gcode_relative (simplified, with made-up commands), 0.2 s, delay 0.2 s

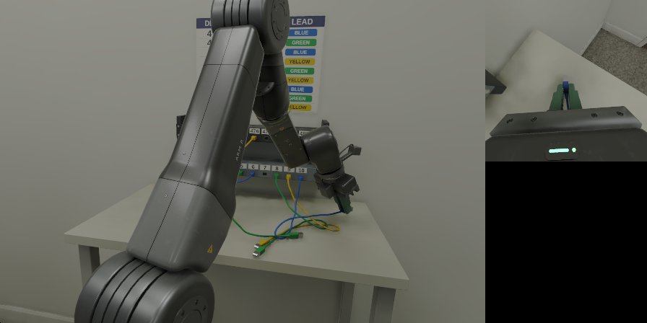R 683 -93 842, 48 -24 -84, -51 -86 -5, 10. Base. Camera -145 -244 1144, 84 50 -22, 51 -86 3

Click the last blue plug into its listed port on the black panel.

G91 G1 X-8.6 Y8.6 Z20.5 A4.1 B-1.8 C4.1 S0.0
